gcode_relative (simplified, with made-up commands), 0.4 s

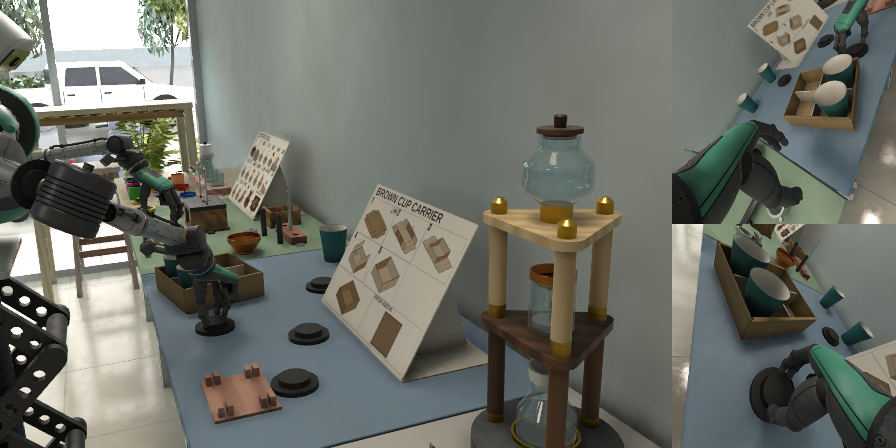R 441 -123 29, -1 0 -100, 64 77 -1, 47, tips 15 15 124, 24 77 125, 6 78 125, -10 40 62, -21 39 56. L 388 319 151, -1 -1 -100, -84 55 0, 62, tips 15 -8 125, 24 -85 125, 7 -85 125, -10 -40 66, -22 -39 59. Base. Camera 251 -1436 557, 33 91 -25, 94 -35 -4

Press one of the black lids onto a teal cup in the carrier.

T1 G91 G1 X0.2 Y0.2 Z43.1 A0.0 B0.0 C0.0 S34.7
T1 M100 (thumb) -0.6 2.2 0.4
T1 M100 (index) -0.6 -2.0 -0.2
T1 M100 (middle) 0.0 -1.6 -0.1
T1 M100 (ring) 0.1 0.9 -0.9
T1 M100 (little) -0.5 1.0 -1.2
T2 G91 G1 X0.0 Y0.0 Z0.0 A0.0 B0.0 C0.0 S62.1
